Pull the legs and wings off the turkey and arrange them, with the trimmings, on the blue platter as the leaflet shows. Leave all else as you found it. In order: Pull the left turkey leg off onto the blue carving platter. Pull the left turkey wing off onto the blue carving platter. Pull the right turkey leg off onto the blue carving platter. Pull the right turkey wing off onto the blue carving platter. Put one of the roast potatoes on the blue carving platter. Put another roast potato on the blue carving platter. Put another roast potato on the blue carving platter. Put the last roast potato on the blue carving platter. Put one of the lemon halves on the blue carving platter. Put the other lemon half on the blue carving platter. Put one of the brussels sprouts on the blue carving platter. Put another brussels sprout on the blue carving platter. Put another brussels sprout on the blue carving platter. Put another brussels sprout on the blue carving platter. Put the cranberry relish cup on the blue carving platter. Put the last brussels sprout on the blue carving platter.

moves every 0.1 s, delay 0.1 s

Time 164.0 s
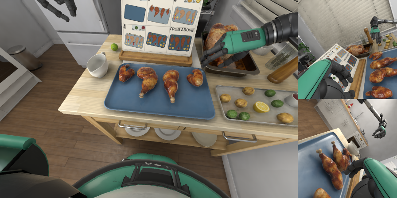C556 R555568336477593529403479490057t515511624i523583626m506583625r490540566l478539559e616565259 L424536357543590498416539462014t515468624i524438625m506439625r490460566l478461560e386521271 E503550

E426497
hold
hold
hold
hold
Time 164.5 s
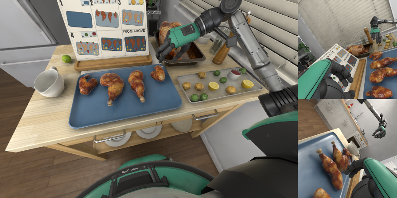C555 R522569347469593521410479462057t515511624i523583626m506583625r490540566l478539559e603566291 L391536329542590511431539440014t515468624i524438625m506439625r490460566l478461560e379521236 E486550

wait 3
Rt500499500
Rt500496501i499505501m499491497
Rt500488501i496513501m498477485
Rt500482500i494519499m499463463
Rt500482498i493517497m501471457
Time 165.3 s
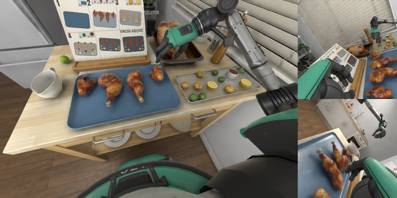C555 R521569347469593521410479462061t515503625i521593627m505567617r490540566l478539559e602566291 L390536328542590511431539439014t515468624i524438625m506439625r490460566l479461560e379521235 E486549

Rm501484469
hold
Rm500499494
Rt500499500m500500495
R502497500499501499500t500508501i500496501
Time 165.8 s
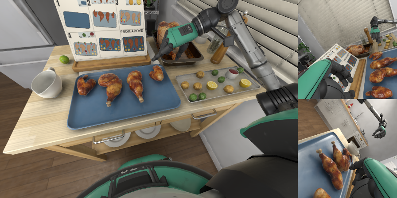C555 R521569347469593521410479462071t515489623i515606624m506543577r490540566l478539559e602566291 L390536328542590511431539439014t515468624i524438625m506439625r490460566l478461560e379521235 E486549

R505491501498504497500t500511501i500490502
R515488505497507495500t500514501i500489501
R531491510495509493500i500487501
R546498514494510493500i500488500e517483492
R553505516494510494500t500502499i500488500
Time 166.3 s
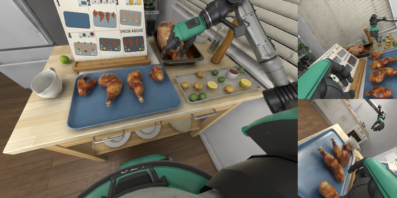C555 R531565350479596518405484472049t515503627i515591626m506543574r490540566l478539559e604562292 L390537328542590511431539439014t515468624i524438625m506439625r490460566l478461560e379521235 E486549

R554511516495509494500t500501498i500496500
R552515516495509495500t500507499i500496500
R551518515495508495500t500502500i500497500
R550522515494508495500i500499500
R549525515494509494500t500503500i500499500
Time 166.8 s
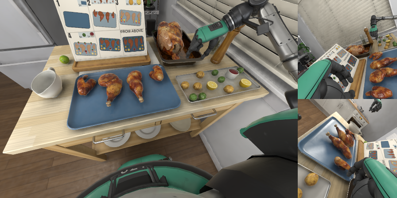C555 R561574358490599510401491490040t515507625i515581626m506543574r490540566l478539559e612556286 L390536328542590511431539439014t515468624i524438625m506439625r490460566l478461560e379521235 E486549

R545529514494510494500t500505500i500496500
R537530512494509494500t500499500i500499500
R524526508494508495500t500502500
R511518505496506496500t500502500i500502500
R503509502498503498500
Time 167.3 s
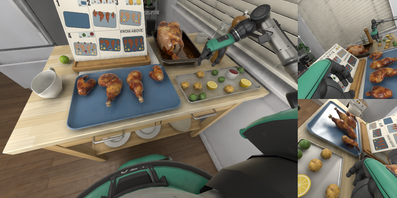C555 R577587363499600500400499505037t515509625i515580626m506543574r490540566l478539559e612556285 L390536328542590511431539439014t515468624i524438625m506439625r490460566l478461560e379521235 E486549

hold
hold
hold
R500508499
R500516499501501500500t500505500i500495500m500500499
R501522499t501502500i500498500m501500500
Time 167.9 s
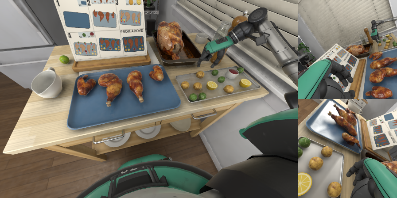C555 R578590363500600499400500507035t515512625i515581626m506543574r490540566l478539559e613557285 L390536328542590511431539439014t515468624i524438625m506439625r490460566l478461560e379521235 E486549

R501522499t500503500i500496500
R500520499t501509499i501491499m500500498r500500498l501500499
R500516500t500504500i500495500m499500500r500500501l501500501
R500509500t500504500i500495500r500500501
Rt499503500i499496500m500500501l500500501
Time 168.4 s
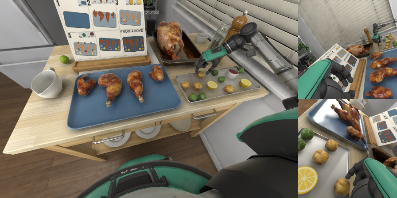C555 R578600363500600500400500507023t516520624i516572625m506543573r490540565l479539559e612560283 L390536328542590511431539439014t515468624i524438625m506439625r490460566l478461560e379521235 E486549

R500500500t500502500i500497500
R500499500t501509498i501491498m501500498r500500498l500500498
R500494500t501515497i502485497m500500497r500500497l501500497
R500486500t501517496i502484496m500500497e502493502
R500477500t501517496i502483495m500500497r500500497l501500497
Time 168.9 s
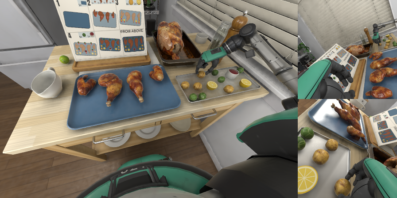C555 R578598363500600500400500507020t515521624i516570625m506543571r490540564l479539557e613559283 L390536328542590511431539439014t515468624i524438625m506439625r490460566l479461560e379521235 E486549

R500471499t501518496m500500497r500500497
R500475499m500500497l500500498
R500482500m500500497r500500497l500500498
R500492500
R500497500m500500497r500501497l500501498
